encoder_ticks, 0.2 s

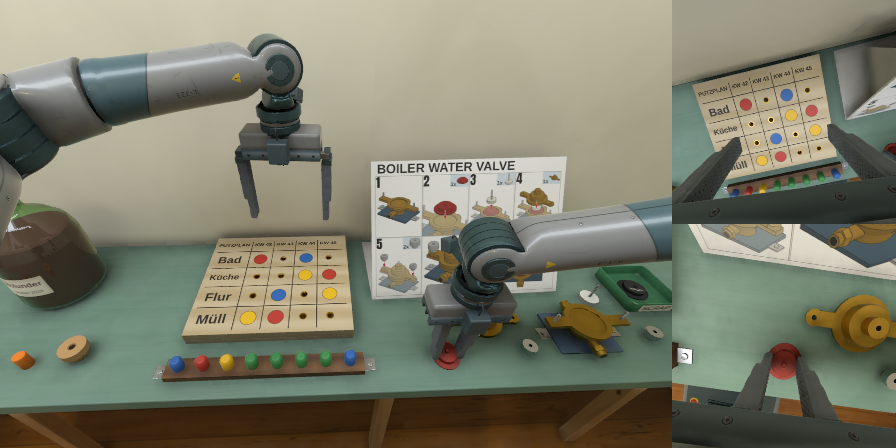R joints 97 43 -111 130 -97 74 82, 457 -192 17, 0 0 -100, 9 -100 0, 35. L joints 104 27 -91 93 -78 94 -114, 625 115 208, 0 0 -100, 0 -100 0, 128. Torso joints 588. Base. Camera 142 3 565, 78 4 -62, 4 -100 0
3152,2542,785,3528,947,2894,2977,35,3229,2360,1009,3106,1165,3122,751,128,588,0,0,2048

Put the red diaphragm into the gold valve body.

3171,2554,793,3532,971,2903,2964,25,3229,2360,1009,3107,1165,3122,751,128,588,0,0,2048
